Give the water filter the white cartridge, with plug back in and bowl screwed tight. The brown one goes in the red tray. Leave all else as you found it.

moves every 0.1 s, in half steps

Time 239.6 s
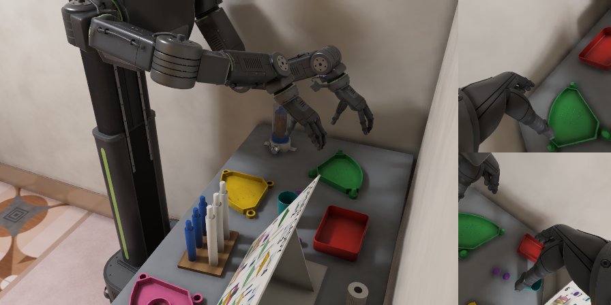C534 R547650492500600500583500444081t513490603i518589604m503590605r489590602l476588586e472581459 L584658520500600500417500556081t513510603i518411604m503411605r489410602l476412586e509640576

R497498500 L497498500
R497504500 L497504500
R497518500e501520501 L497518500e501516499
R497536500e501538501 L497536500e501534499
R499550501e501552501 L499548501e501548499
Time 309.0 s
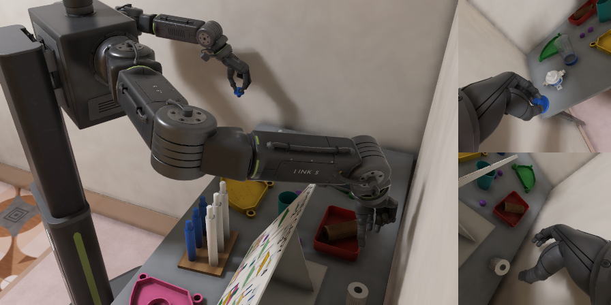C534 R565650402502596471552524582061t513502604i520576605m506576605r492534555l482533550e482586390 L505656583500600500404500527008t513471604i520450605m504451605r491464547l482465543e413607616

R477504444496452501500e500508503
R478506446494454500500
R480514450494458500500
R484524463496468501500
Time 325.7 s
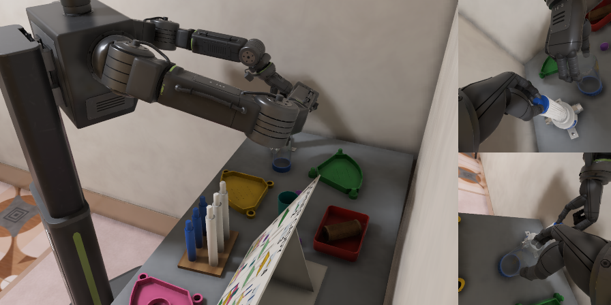C534 R538673531500600500476500597050t513508605i520571605m505571605r492534550l482533545e521608444 L539664561501600500404501527008t513471603i519450605m505451605r491464547l482465543e446611591

L496520501t500499500i500501500m500501500
R501494501t500522496m501488498r500501498l500501499 L497510500t500501500i500499500m500499500
R500478500 L497498500t500502500i500498500m500498500
R500456500 L497484500t500503500i500497500m500497500
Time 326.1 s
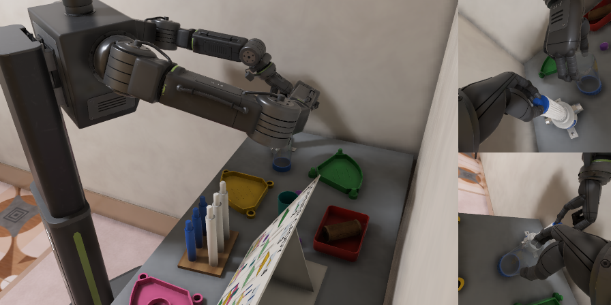C534 R538671532500600500476500597050t513508604i520571605m506571605r492535548l482534544e521608443 L539664561500600500404500527012t513473603i520448604m505449604r491464547l482465543e446611591

R497432503500498500500 L494466500t500503500i500496500m500497500
R496410507500492500500 L480444505t500510500i500490500m500490500r500500501l500501503
R494392514500484500500t501522497r499501499l500501499e511460509 L456428512t500509501i500491501m500490501r500503503
R495382521500478500500e514456523 L427430526r500502505l501502505e451468567
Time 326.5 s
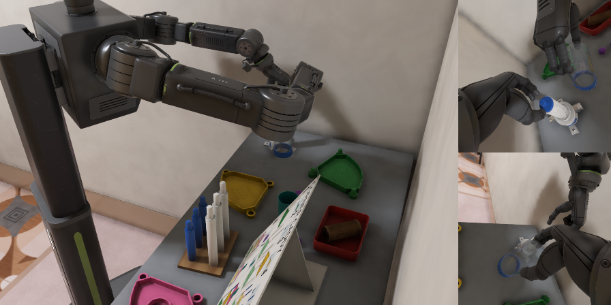C534 R538657533500600500471500596050t513508604i520571605m506571605r492535548l482535543e522603442 L536655562501600500404500527030t513482604i520439605m505440605r491466549l481466545e444608595

R498378527500474500500e515456533 L403448535r500501503l500500503e428474578
R499376531500472500500e515456541 L389482543t499505500i500496500m500495500r500500502
R499378537500472500500 L383520543t500509500i500491500m500490500r500500502l500500501
R500396555500472500500 L382548542t500514500i500486500m500485500l500500501
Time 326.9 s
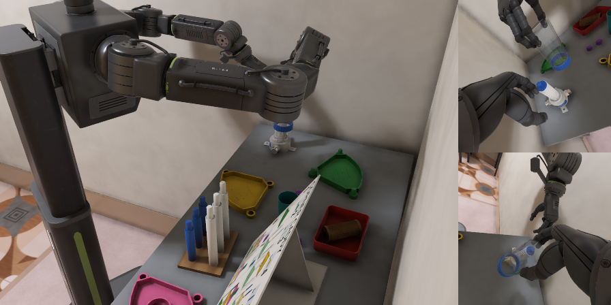C534 R539637538500600500456500590050t513508604i520571605m506571605r491536547l482535543e524595448 L518653569501600501404501527044t513488604i520432606m505432605r491466553l481466548e431605608

R503426581500470500500 L382562542t500517500i500483500m500483500
R502458600500472500500e506470633 L385568542t500519499i500485500m500482500r500500502l500500501
R504480610500474500500e495472641 L390566539t500515498i500489499m500486499
R502496595500480500500e488470623 L405558534t500509499i500492499r500500502
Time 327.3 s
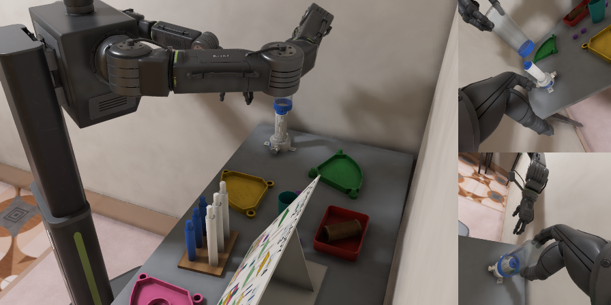C534 R540629554499600500442500582050t513508604i520571605m506571605r491536547l482535543e525590467 L500664575501600500404501527081t513509604i520415605m505412605r491466555l481466549e413610615

R500508566501486499500e486486589 L425542523m500497500
R499512534e491492551 L452526513m500499500
R500510511 L474512505
hold
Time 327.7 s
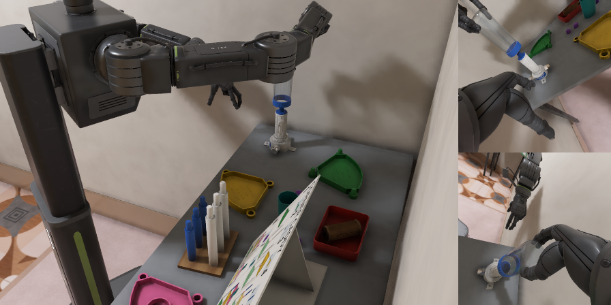C534 R540631561500600500438500579050t513508604i520571605m506571605r491536547l482535543e524588478 L492668578501600500404501527081t513511603i520413605m505410605r491466555l481466549e403611617

hold
L499500499
hold
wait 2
R499498496 L499500496
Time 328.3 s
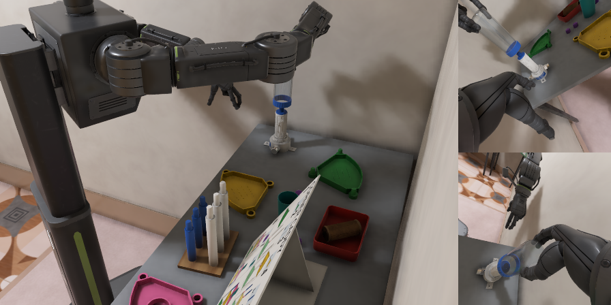C534 R540631561500600500439500579050t513508604i520571605m506571605r491536547l482535543e524588478 L492668578500600500404500527081t513511603i520412605m505410605r491466555l481466549e403611617

R500498494 L500500494
hold
hold
hold
R494514497500498500500
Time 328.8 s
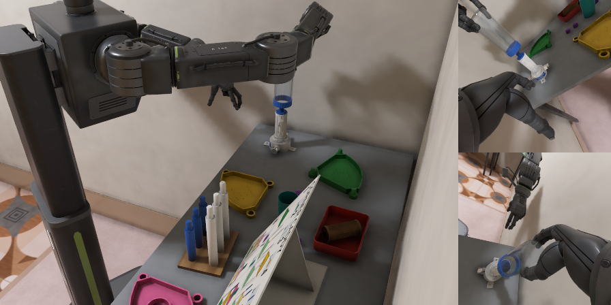C534 R540631561500600500439500579050t513508604i520571605m506571605r491536547l482535543e524588477 L492668578500600500404500527081t513511603i520412605m505410605r491466555l481466549e403612617

R493530498500496500500
R493554498500492500500
R494570500500490500500t502522497r500501500
R497580500500488500500
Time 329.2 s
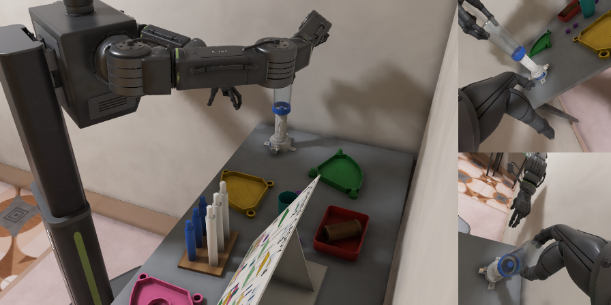C534 R540639561500600500436500577050t513508605i520571605m506571605r491536547l482535543e523592479 L492668578500600500404500527081t513511603i520412605m505410605r491466555l481466549e403612617

R497584500500486500500
R497584497500486500500
R497584497501486499500
R497572497500488497500
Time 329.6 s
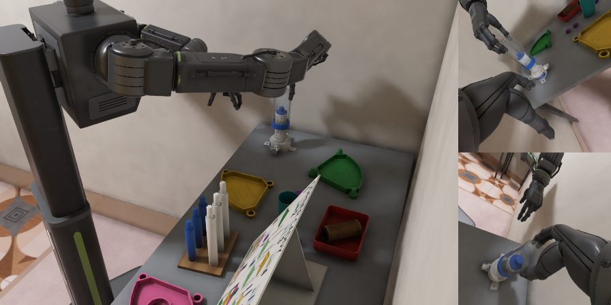C534 R540653561499600500430500571050t514508605i520571605m506571605r491536547l482535543e521600483 L492668578500600500404500527081t513511603i520412605m505410605r491466555l481466549e403612617

R497560497500490497500e485524534
R496544499
R497532497500498500500
R497518497
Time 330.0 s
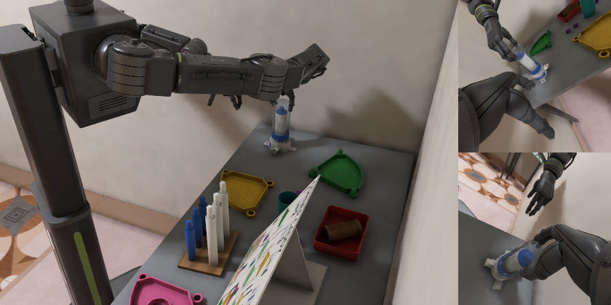C534 R539662561500600500427500568050t514509605i520572605m506571605r491536547l482535543e519603486 L492668578500600500404500527081t513511603i520412605m505410605r491466555l481466549e403611617

hold
R499506496
hold
hold
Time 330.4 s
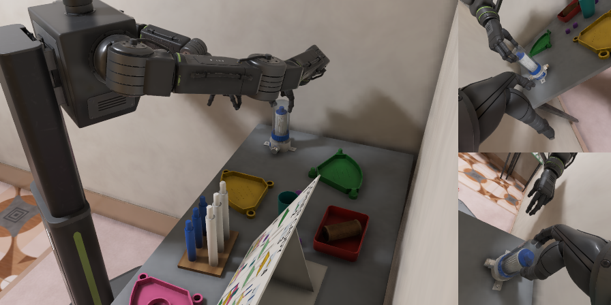C534 R539662561500600500427500568050t513509605i520572605m506571605r491536547l482535543e519604487 L492668578500600500404500527081t513511603i520412605m505410605r491466555l481466549e404611617

R501506496499544499500
R501506496499588499500
R500506494500622500500e533480390
R500506494503630500500t500520497
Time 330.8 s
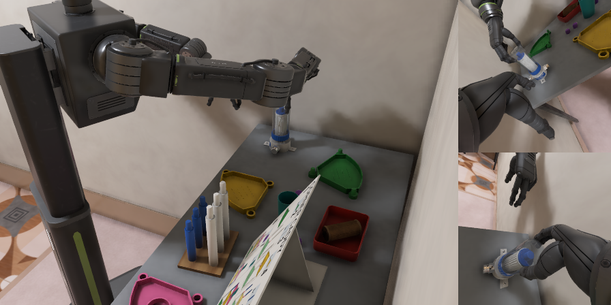C534 R540663561502600498466502594050t515509605i520572605m506571605r491536547l482535543e522603476 L492668578500600500404500527081t513511603i520412605m505410605r491466555l481466549e404611617

R499506496504624501500
R499506496504616501500
R496508496503612503500
R497506497503620503500
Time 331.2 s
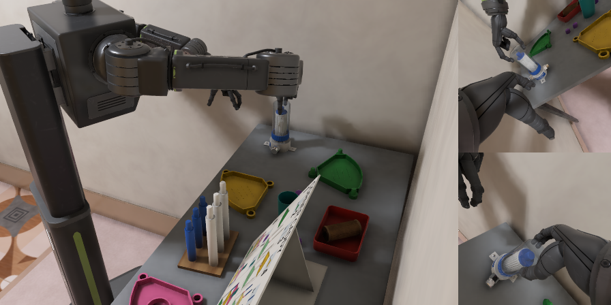C534 R539663561500600498532502595050t514508604i520571605m506571605r491536547l482535543e525594469 L492668578500600500404500527081t513511603i520412605m505410605r491466555l481466549e404611617

R499506499503630500500
R500506497503640497500e488528554
R500506497503642497500
R500506497501642499500e475500601
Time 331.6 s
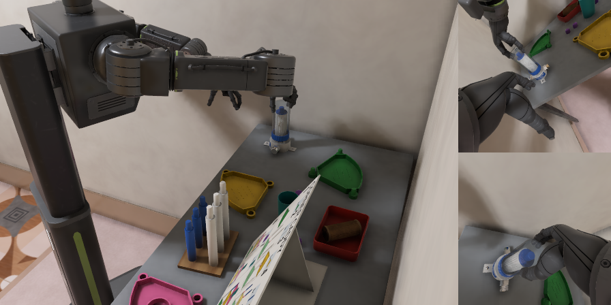C534 R539663561499600500589501545050t513508604i520571605m506571605r491536547l482535543e523597475 L492668578500600500404500527081t513511603i520412605m505410605r491466555l481466549e404611617

R499508499499642499500t500521497i499492500m499490499e464466627
R499508499497642500500e446426655
R500506497497630497500t501514499i499495500m500493500e435420649
R500502497499594496500t501503500i500498500m500498500e444442609
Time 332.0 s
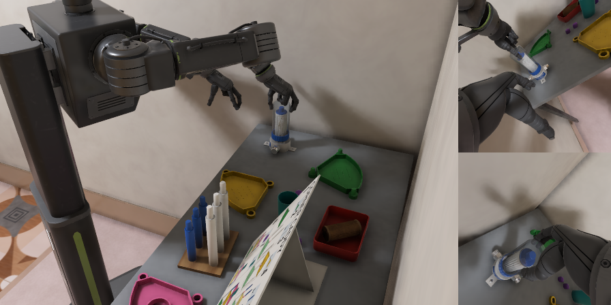C534 R539663561499600500595501470051t512508604i520571605m506571605r491536547l482535543e517588497 L492668578500600500404500527081t513511603i520412605m505410605r491466555l481466549e404611617

R500498494500556497500t501499500i500501500m501500500e461468563 Le503498500
Rt501498500m500501500
R500498494500498500500t501498500i500502500m500501500
R499498496501450499500t501498500i500503500m500502500
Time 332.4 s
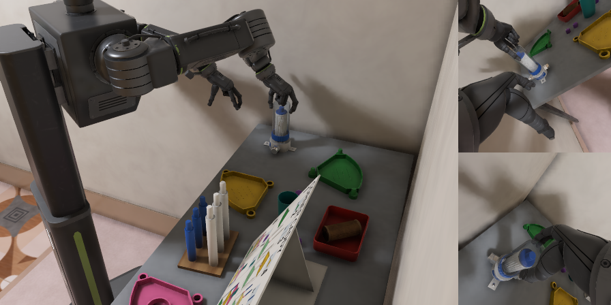C534 R539663561500600500591500458056t513505604i520573605m506572605r491536547l482535543e512583504 L492669578500600500404500527081t513511603i520412605m505410605r491466555l481466549e404611617

R499498496501406499500t501494500i500507500m500506500r500500501l500500501
R497498497500376500500t500493500r500498505l501497503e550486408
R499498496500364500500t500495500i500503500r500499503l500499503
R497498497500360500500t499499500r500498505l500498505e546508389
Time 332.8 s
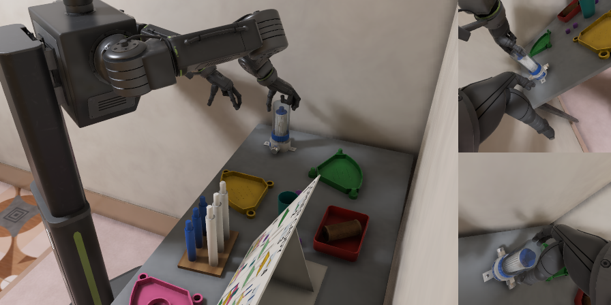C534 R539663561500600499597501525068t513498604i520579605m506578605r491535551l482533545e519580492 L492668578500600500404500527081t513511603i520412605m505410605r491466555l481466549e404611617

R499498496501360499500r500499504e537512395
R497498497501360501500l501499503e527512407
R497498497501364501500t500501500
R500496497503380500500r500500502l501500501e506492466
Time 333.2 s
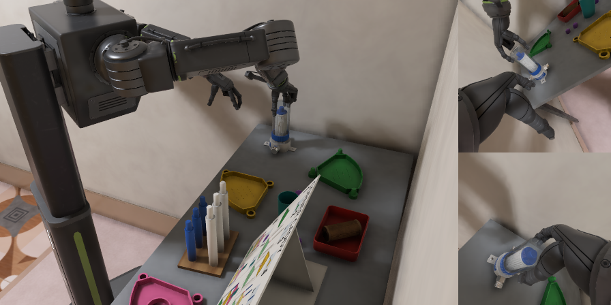C534 R539664560499600497550503587066t512499604i520578605m506578605r491534554l482532549e524581477 L492668578500600500404500527081t513511603i520412605m505410605r491466555l481466549e404611617

R503494500507400499500r500500501l500500501e506518477
R503494503507412499500e506566466
R504494501504410499500
R503496497503400500500
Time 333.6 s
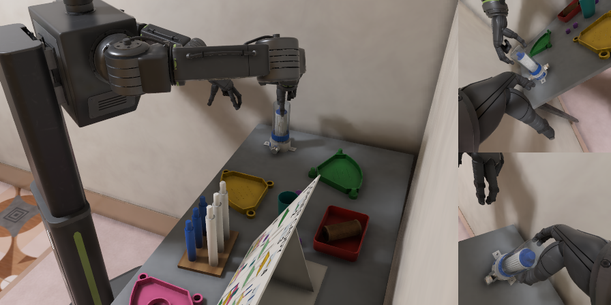C534 R539663561501600498499502600066t513500604i520578605m506578605r491534555l482532550e525588472 L492668578500600500404500527081t513511603i520412605m505410605r491466555l481466549e404611617

R500498494501388501500
R497500497503376503500
R494500500504382501500t500506500i500495500m499495500
R492498500504414501500t500511500i500489500m499489500
